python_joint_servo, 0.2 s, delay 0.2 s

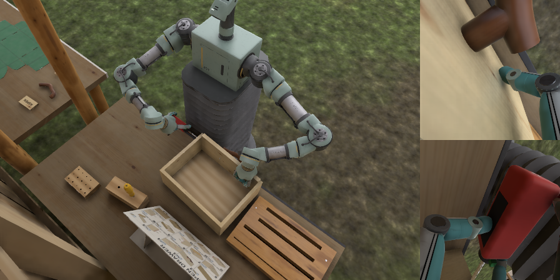R joints 71 22 -91 99 140 -110 -58, 327 -57 829, -55 4 -84, -82 15 55, 78, tips 0 -4 136, 61 41 148, -43 46 150. L joints 64 78 -86 123 101 -90 70, 341 385 821, 0 -1 -100, -100 7 0, 10, tips 0 20 146, 5 -9 140, -4 -9 140. Torso joints 352. Base. Camera 911 605 2141, -41 -31 -86, -63 78 2
right.servo_j([1.234, 0.384, -1.580, 1.732, 2.437, -1.927, -1.009])
right.gripper.move(0.078)
right.move_thumb(0.000, -0.004, 0.136)
right.move_index(0.061, 0.041, 0.148)
right.move_middle(-0.043, 0.046, 0.150)
left.servo_j([1.124, 1.355, -1.493, 2.147, 1.763, -1.572, 1.214])
left.gripper.move(0.010)
left.move_thumb(0.000, 0.020, 0.146)
left.move_index(0.005, -0.009, 0.140)
left.move_middle(-0.004, -0.009, 0.140)
torso.move(0.352)
base.move(0.000, 0.000, 0.000)

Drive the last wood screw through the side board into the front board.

right.servo_j([1.237, 0.402, -1.583, 1.729, 2.468, -1.931, -1.020])
right.gripper.move(0.063)
right.move_thumb(0.000, 0.023, 0.109)
right.move_index(0.039, 0.016, 0.152)
right.move_middle(-0.026, 0.010, 0.150)
left.servo_j([1.103, 1.338, -1.505, 2.138, 1.727, -1.549, 1.222])
left.gripper.move(0.043)
left.move_thumb(0.000, -0.024, 0.110)
left.move_index(-0.028, 0.016, 0.099)
left.move_middle(0.028, 0.016, 0.098)
base.move(0.000, 0.000, 0.001)
